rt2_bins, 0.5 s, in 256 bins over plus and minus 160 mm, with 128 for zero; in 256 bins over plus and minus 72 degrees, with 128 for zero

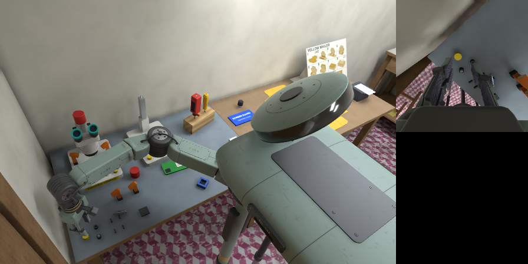R 425 574 84, 0 -2 -100, 78 -63 1, 40. Base. Camera -162 492 1036, 60 -40 -69, -50 -86 6

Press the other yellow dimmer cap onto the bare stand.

0 125 133 113 128 128 128 170 128 128 128
